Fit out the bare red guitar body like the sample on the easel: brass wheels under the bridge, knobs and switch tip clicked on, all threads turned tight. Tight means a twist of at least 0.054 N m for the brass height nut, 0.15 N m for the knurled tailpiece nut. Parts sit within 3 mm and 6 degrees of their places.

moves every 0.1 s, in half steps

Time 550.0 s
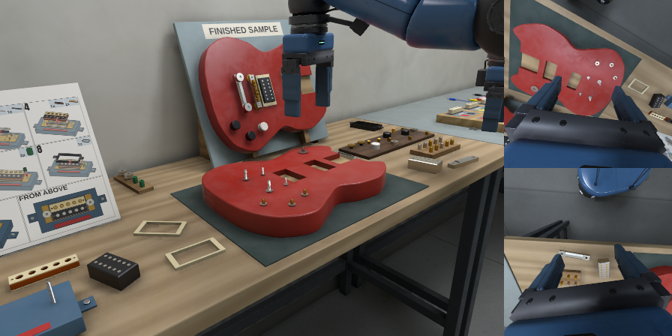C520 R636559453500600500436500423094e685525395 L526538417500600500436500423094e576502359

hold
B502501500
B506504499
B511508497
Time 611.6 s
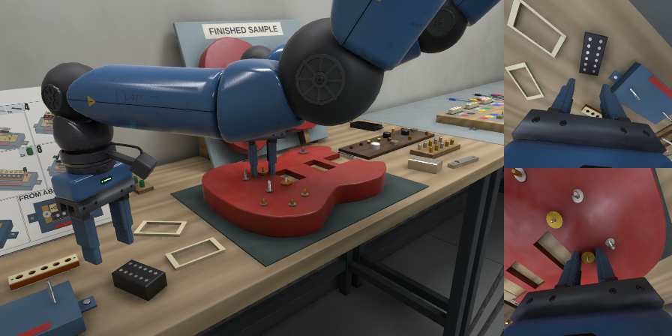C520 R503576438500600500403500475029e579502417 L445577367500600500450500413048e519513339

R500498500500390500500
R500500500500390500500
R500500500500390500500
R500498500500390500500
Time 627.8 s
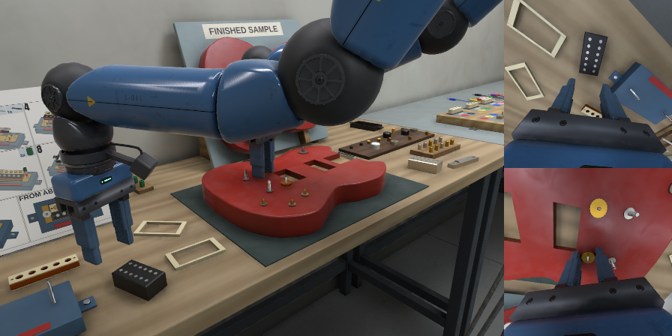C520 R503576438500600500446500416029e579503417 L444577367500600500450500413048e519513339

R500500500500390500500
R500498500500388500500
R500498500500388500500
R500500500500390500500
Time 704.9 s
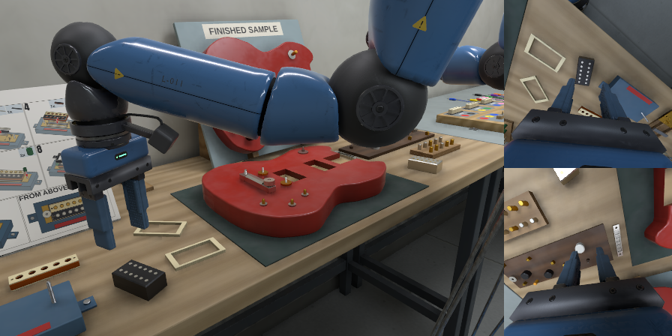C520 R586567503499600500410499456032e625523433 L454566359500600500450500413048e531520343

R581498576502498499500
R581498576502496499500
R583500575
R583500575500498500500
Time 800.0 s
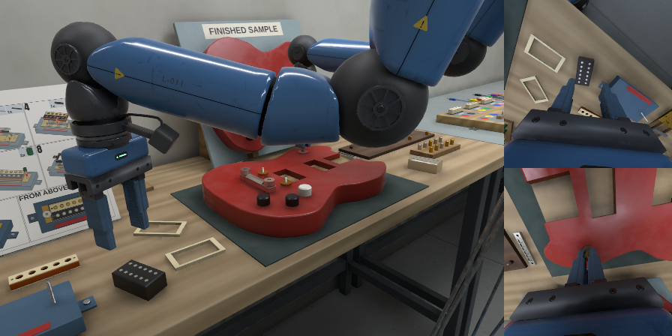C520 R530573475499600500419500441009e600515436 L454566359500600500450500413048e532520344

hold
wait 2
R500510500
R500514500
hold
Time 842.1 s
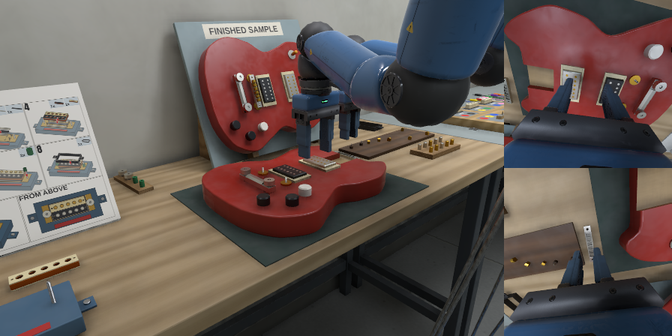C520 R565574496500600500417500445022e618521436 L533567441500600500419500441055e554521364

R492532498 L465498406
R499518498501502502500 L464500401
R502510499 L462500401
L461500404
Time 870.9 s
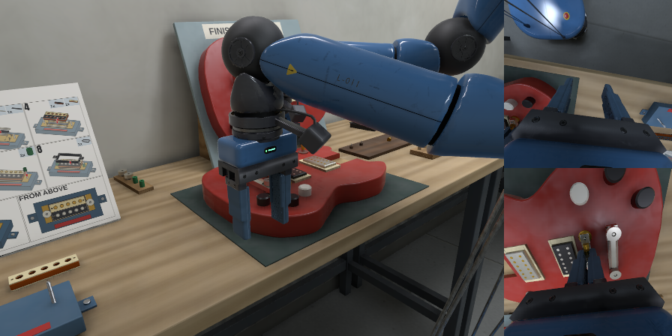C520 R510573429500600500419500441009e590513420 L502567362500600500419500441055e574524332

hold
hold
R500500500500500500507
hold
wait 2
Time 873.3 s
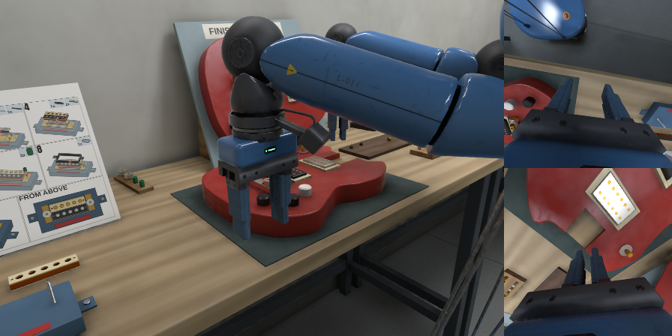C520 R553567472499600499400499501016e617523427 L502567362500600500419500441055e574524332

R576500577502528499500
R578500578502528499500
R578500578502528499500
R576500577502528499500
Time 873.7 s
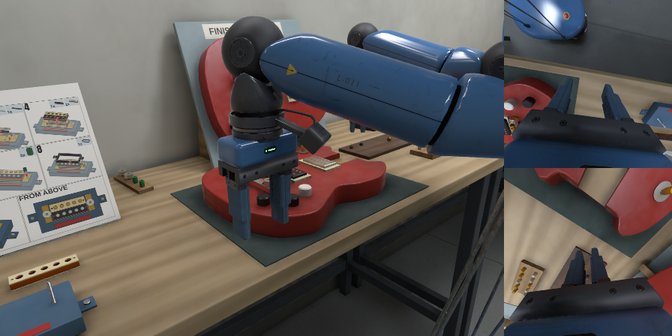C520 R571568489499600500403499522016e622523429 L502567362500600500419500441055e574524332

R576500577502528499500
R576500579499528498500
R576500579499528498500
R576498579502528499500
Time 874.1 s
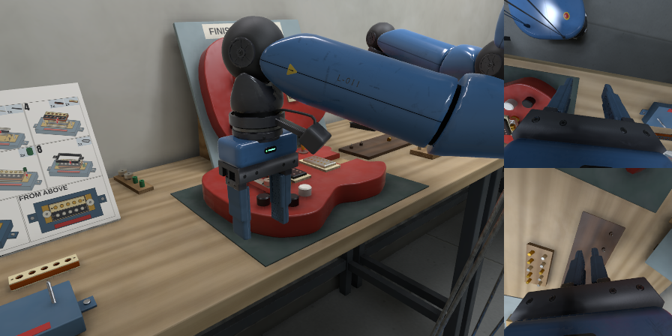C520 R588568506500600499410500543016e624522436 L502567362500600500419500441055e574524332

R576500577502528499500
R573502574502528499500
R563520564502528499500
R550536551502526499500
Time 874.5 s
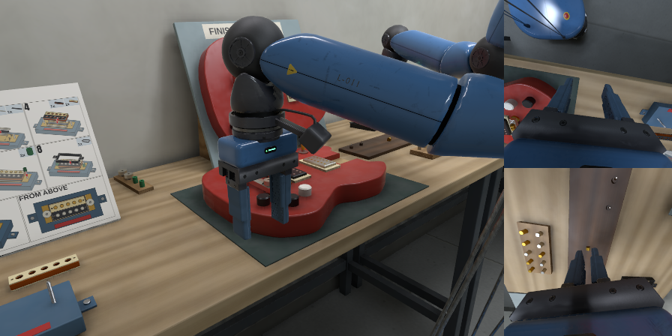C520 R603571522500600500421500561016e626520445 L502567362500600500419500441055e574524332

R529540529502524499500
R509532511502522499500
R501520502500516500500
R500510500500508500500
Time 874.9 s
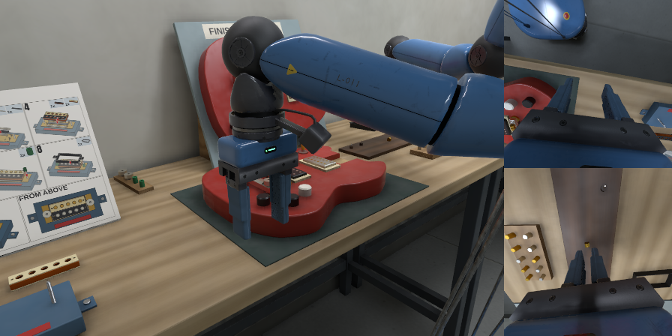C520 R605577524500600500430500572016e627519447 L502567362500600500419500441055e574524332

hold
hold
hold
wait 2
R500500500500502500500
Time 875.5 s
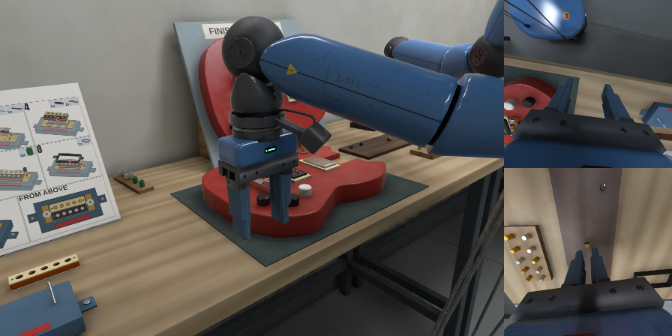C520 R605577524500600500431500572016e627519447 L502567362500600500419500441055e574524332

hold
hold
R500514500
R500530500
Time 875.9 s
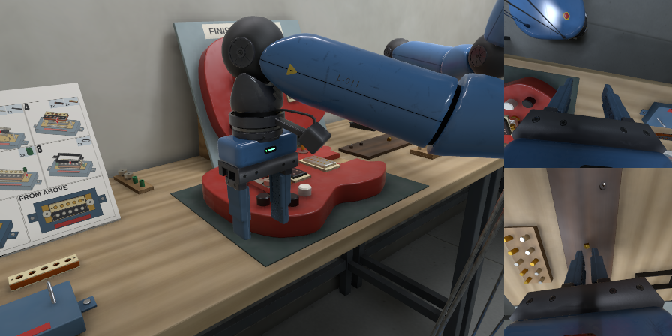C520 R605579524500600500431500573016e627519447 L502567362500600500419500441055e574524332

R501532497
R499526498
R500518500
R500508500
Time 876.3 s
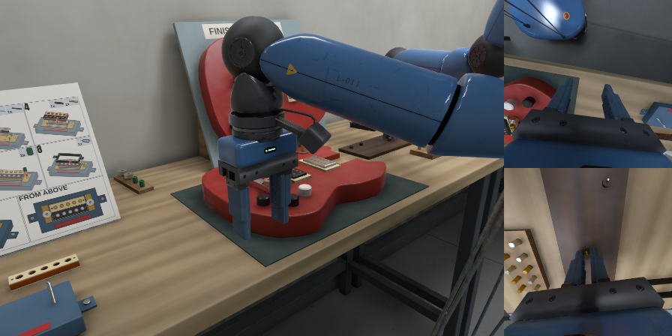C520 R605585524500600500431500573016e627519447 L502567362500600500419500441055e574524332

R500502500
hold
R502500499500500500491
hold
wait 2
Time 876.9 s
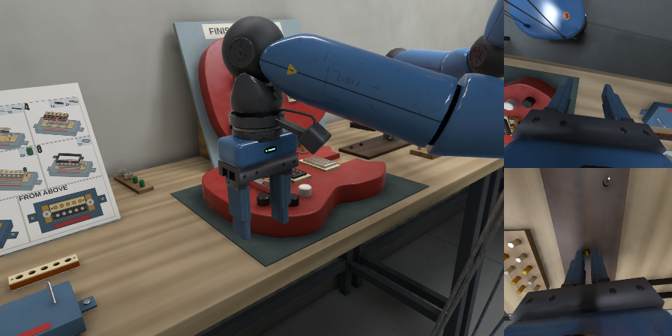C520 R606585524500600500431500573011e627519447 L502567362500600500419500441055e574524332

hold
hold
hold
R500498500500500500497
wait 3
R500486500500498500500
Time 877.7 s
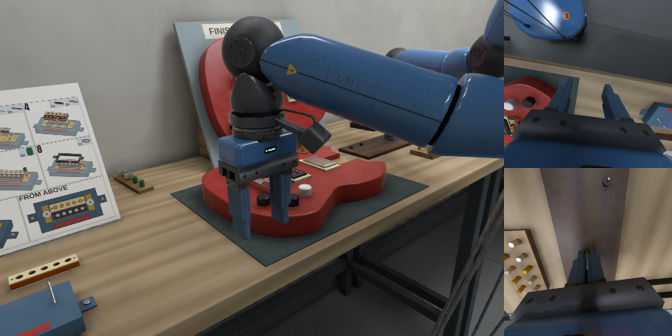C520 R606585524500600500431500573009e627519447 L502567362500600500419500441055e574524332

R499468498500494500500
R495448496500486500500
R488434489500476500500
R468432469500472500500
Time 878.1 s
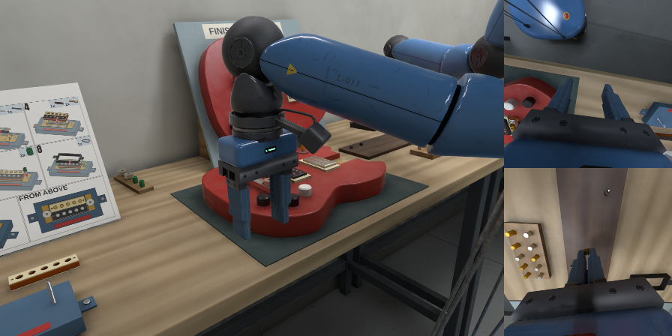C520 R604574523500600500424500565009e627519446 L502567362500600500419500441055e574524332

R446442447500472500500
R432466432500472500500
R423486426500470500500
R421498423497470499500
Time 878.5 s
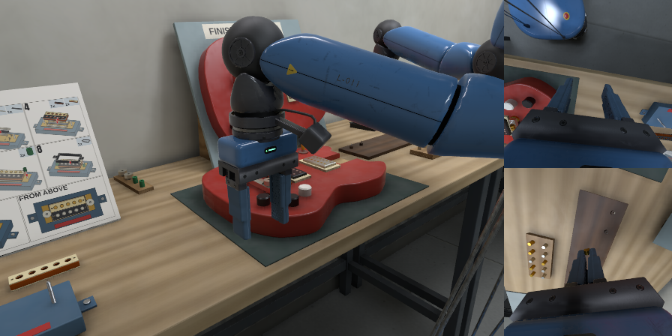C520 R590566510500600501411500547009e625522438 L502567362500600500419500441055e574524332

R422500424498472501500
R422500424498472501500
R422502424498472501500
R422500424500472500500
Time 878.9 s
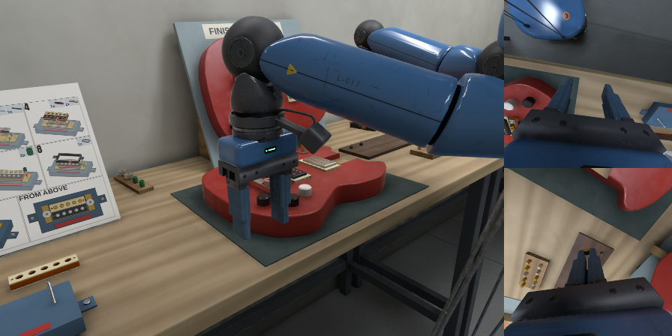C520 R575566495500600500404500529009e622523432 L502567362500600500419500441055e574524332

R422500424500472500500
R422500424498472501500
R420500426498470501500
R420500426498470501500
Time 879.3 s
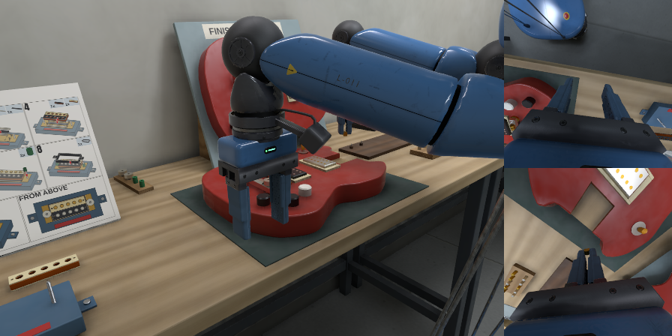C520 R556566476500600501400500504009e618523429 L502567362500600500419500441055e574524332

R422500424498472501500
R422500424498472501500
R422500424501472502500
R422500424500472500500
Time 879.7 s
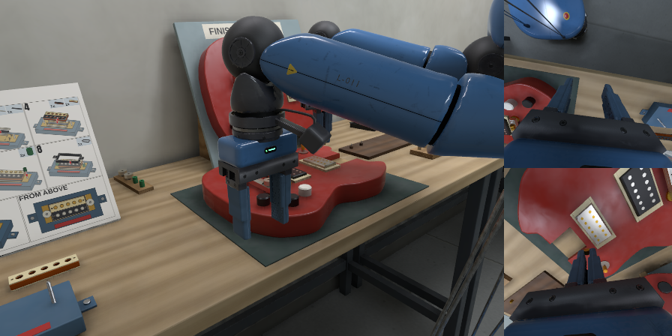C520 R538566460500600501402500482009e610521427 L502567362500600500419500441055e574524332

R420498426498472501500
R421498427498472501500
R423500426498472501500
R427500428498472501500
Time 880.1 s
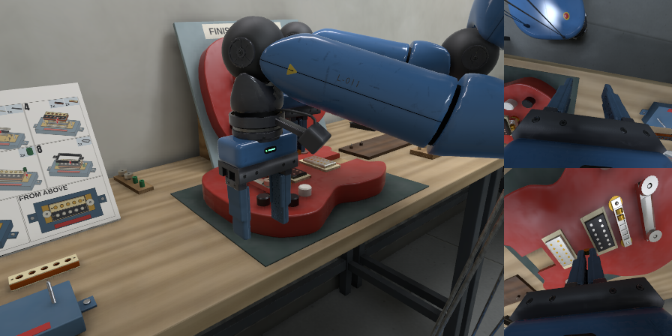C520 R521566443500600500408500462009e598517424 L502567362500600500419500441055e574524332

R433498434498472501500
R449498452501474502500
R470498472501476502500
R486498485498484501500
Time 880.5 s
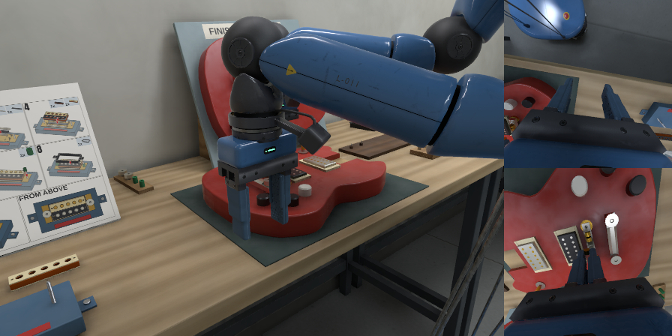C520 R509566432500600501417500444009e589512421 L502567362500600500419500441055e574524332

R494500494498492501500
hold
R500498500
hold
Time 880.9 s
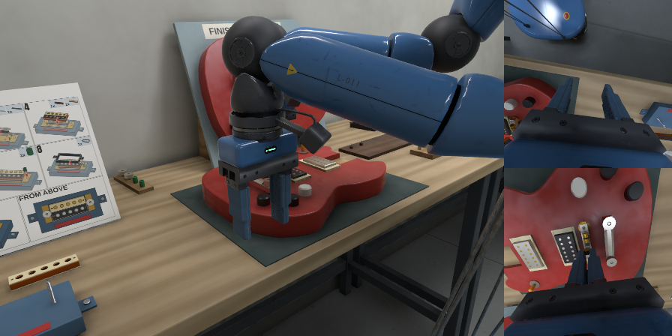C520 R508566431500600500419500441009e588512421 L502567362500600500419500441055e574524332

hold
hold
R500500500
hold
hold
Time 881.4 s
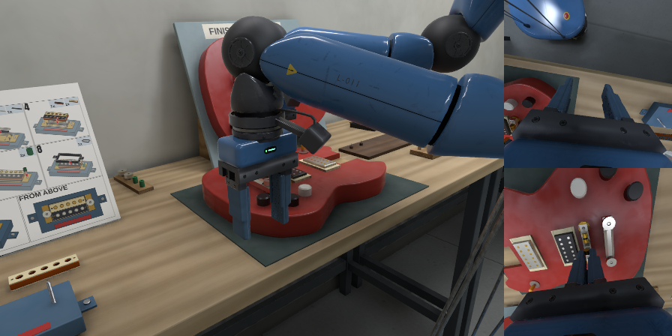C520 R508566431500600500419500441009e588512421 L502567362500600500419500441055e574524332

R502512499
R502524499
R502526499
R502522499
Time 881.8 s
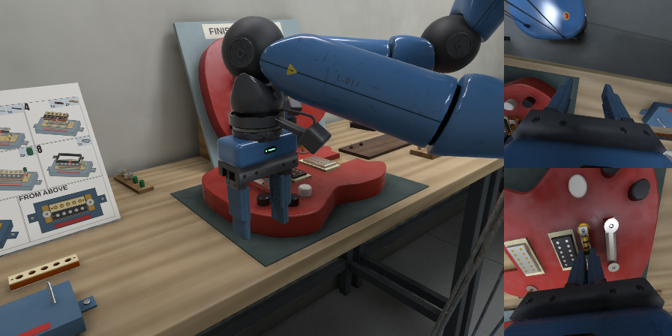C520 R509570431500600500419500441009e588512421 L502567362500600500419500441055e574524332

R502516499
R500510500
R500506500
R500504500
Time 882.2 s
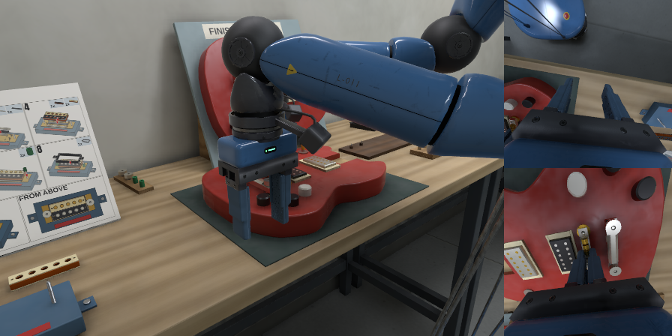C520 R509573431500600500419500441009e588512421 L502567362500600500419500441055e574524332

hold
hold
R500500500500500500507
hold
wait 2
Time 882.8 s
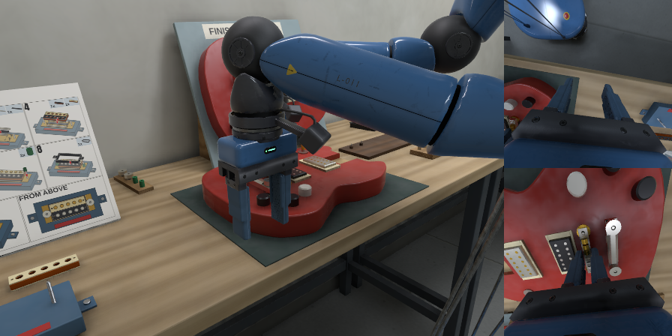C520 R509573431500600500419500441016e588512421 L502567362500600500419500441055e574524332

R500500500
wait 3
R500484500500504500500
R505470504500508500500
R520472516500512500500
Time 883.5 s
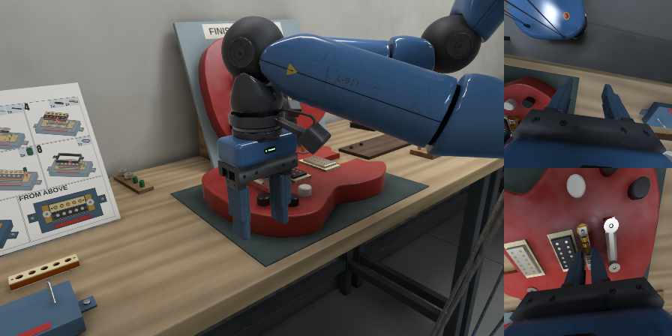C520 R509570431499600500418500443016e589512421 L502567362500600500419500441055e574524332

R539482530500518500500
R558492548500522500500
R574498562500524500500
R583502568500524500500
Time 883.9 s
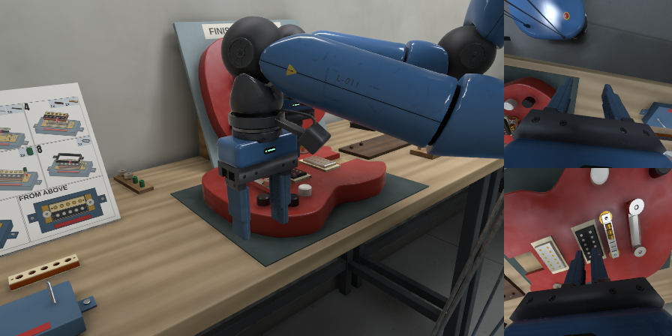C520 R521567441499600500410499457016e599517423 L502567362500600500419500441055e574524332

R584500570499522498500
R585500571501522497500
R585500571502522499500
R582500571502522499500
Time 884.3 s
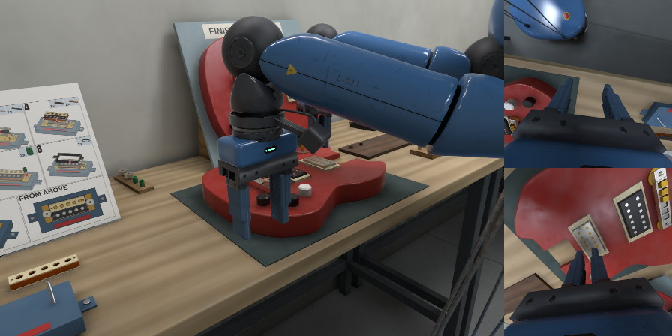C520 R539567457499600500404499473016e612522425 L502567362500600500419500441055e574524332

R584500570500522500500
R585500571500522500500
R583500572502524499500
R583500572501524497500
